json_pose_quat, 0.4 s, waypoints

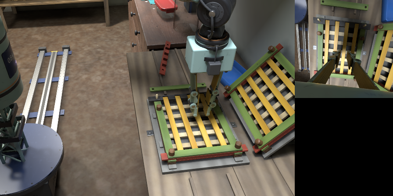R 828 -444 79, 0 1 -100, 100 -2 0, 27. Camera 563 -1142 706, 10 77 -63, 99 -13 -1
{"arm": {"position": [0.828, -0.444, 0.079], "rotation": [0.006, -0.715, -0.699, -0.003], "gripper": 0.027}}

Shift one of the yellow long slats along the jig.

{"arm": {"position": [0.828, -0.448, 0.043], "rotation": [-0.002, -0.708, -0.706, 0.000]}}
